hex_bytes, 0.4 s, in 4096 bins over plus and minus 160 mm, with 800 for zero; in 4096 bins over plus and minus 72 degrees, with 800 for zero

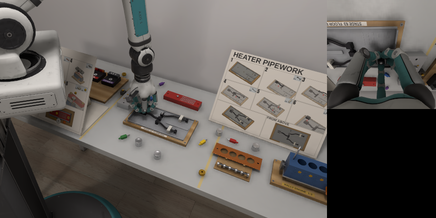R -45 689 834, 2 100 4, -20 -3 98, 17, tips 0 -12 144, 11 -5 144, 11 14 145, -12 14 145, -18 -7 146. Base. Camera 733, 4 64 77, 100 -6 0

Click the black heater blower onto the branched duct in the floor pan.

7F8808795800800800F828006B78ED9AC76698392799699F6D298999961E74F99B800800800
